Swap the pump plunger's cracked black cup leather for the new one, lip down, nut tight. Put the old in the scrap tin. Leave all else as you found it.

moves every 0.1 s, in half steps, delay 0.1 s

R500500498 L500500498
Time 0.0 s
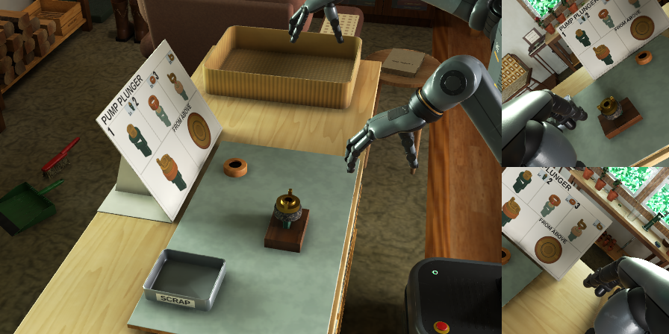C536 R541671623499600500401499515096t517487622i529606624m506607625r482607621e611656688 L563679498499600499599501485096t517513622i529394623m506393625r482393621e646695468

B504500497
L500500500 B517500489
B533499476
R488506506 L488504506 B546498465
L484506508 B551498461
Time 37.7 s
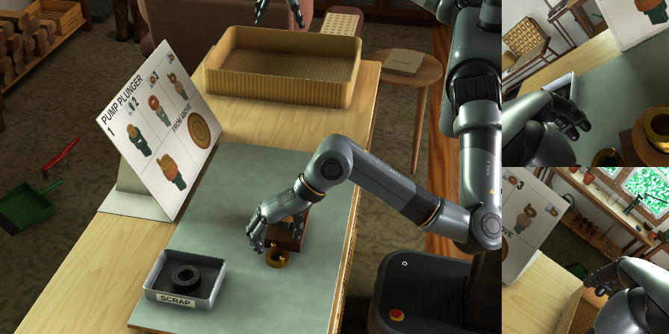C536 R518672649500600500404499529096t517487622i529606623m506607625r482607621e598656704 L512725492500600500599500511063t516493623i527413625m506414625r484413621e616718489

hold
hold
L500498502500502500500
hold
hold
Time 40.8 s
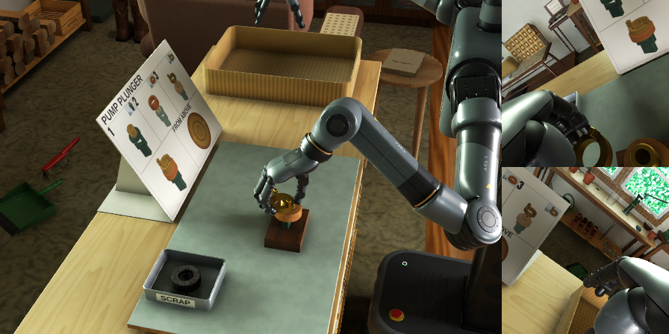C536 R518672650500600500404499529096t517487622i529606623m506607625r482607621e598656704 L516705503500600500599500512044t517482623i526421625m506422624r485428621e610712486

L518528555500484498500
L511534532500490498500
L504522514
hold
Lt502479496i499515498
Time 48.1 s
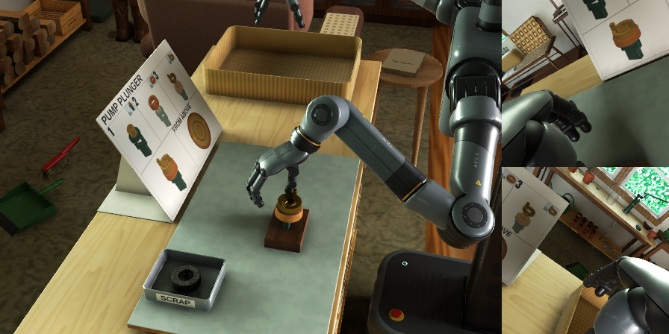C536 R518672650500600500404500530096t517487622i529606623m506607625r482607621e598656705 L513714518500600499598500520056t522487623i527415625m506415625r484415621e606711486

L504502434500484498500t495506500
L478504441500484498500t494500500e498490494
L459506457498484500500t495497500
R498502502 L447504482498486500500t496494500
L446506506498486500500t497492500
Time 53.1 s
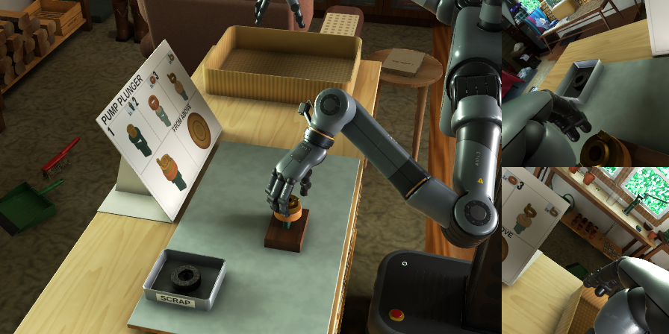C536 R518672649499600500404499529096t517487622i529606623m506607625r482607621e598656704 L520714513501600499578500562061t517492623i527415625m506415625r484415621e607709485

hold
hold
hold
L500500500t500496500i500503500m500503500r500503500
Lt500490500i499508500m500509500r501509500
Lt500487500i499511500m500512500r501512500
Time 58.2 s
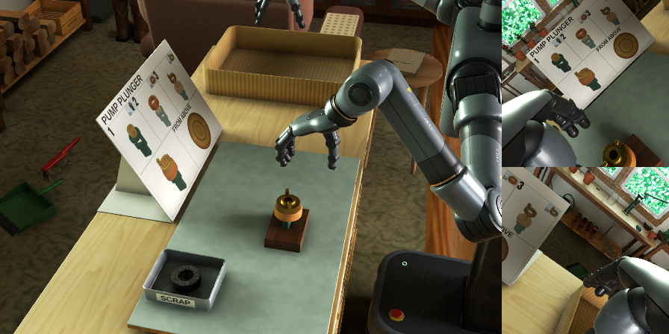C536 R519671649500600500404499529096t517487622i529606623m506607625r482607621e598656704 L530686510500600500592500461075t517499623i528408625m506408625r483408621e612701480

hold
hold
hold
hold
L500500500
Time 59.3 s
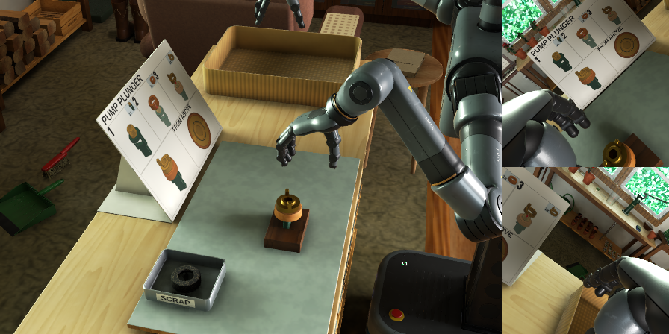C536 R518672650500600500404499529096t517487622i529606623m506607625r482607621e598656704 L530686510500600500592500461075t517499623i528408625m506408625r483408621e612701480

done
